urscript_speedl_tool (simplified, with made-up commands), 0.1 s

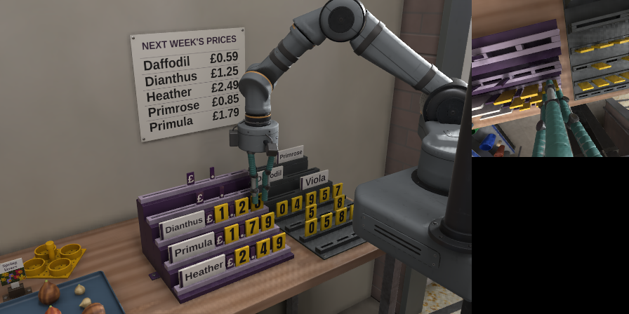R 47 493 997, 0 100 0, 48 0 88, 18. Base. Camera 623, -1 36 93, 100 2 0

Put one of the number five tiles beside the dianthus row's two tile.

speedl(in_tool([0.000, 0.000, 0.000, 0.00, 0.00, 0.00]), a=5)
rq_move(212)
set_base([0.000, 0.000, 0.00])
